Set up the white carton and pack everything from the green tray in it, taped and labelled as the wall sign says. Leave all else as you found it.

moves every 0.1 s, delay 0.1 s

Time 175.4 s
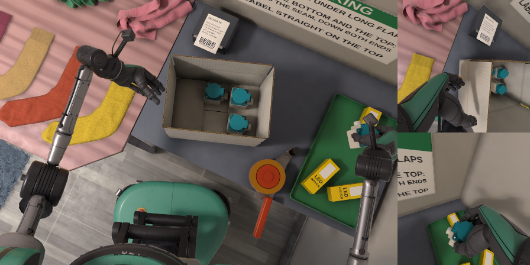C583 R608747277486594531597506526051t515513624i521579625m504580625r488579622l472590609e575714173 L465758306569538439501415447080t515501625i521406625m504406625r487405622l473404607e402724243

R466483501501480501500e499498490
R466483502501480501500e500497492
R466484502501481501500
R466484503501481500500
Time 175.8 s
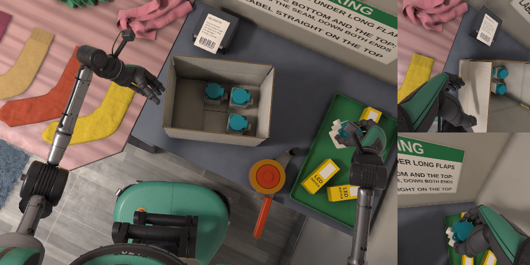C583 R591739277476593526583506555051t515513624i521579625m504580625r488579622l472590609e575713168 L465758306569538439501415447080t515501625i521406625m504406625r487405622l473404607e402724243

R465485503501481500500
R465485504500481501500
R466485504500481501500
R466485505501481500500
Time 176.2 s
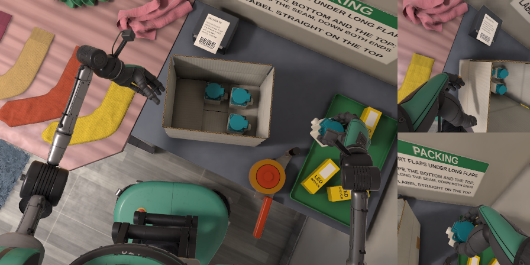C583 R578733278470593520567506574051t515513624i521579625m504580625r488579622l472590609e576712168 L465758306569538439501415447080t515501625i521406625m504406625r487405622l473404607e402724243

R466486505501480500500
R466487505501480501500e508490507
R467488505501481501500
R468488506501481500500
